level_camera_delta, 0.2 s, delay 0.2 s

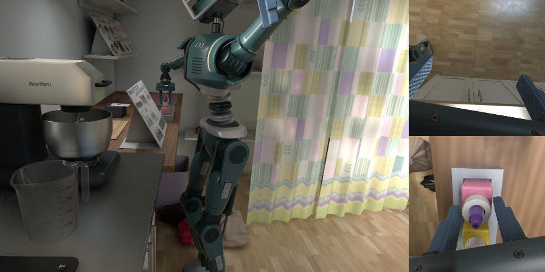R -224 351 1803, 2 100 -7, -95 -1 -30, 42. L 148 -62 728, 32 95 -2, -8 0 -100, 110. Base. Camera 1321, 1 30 96, 100 -5 0

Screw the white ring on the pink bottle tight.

R500501500504401505500 L500500500
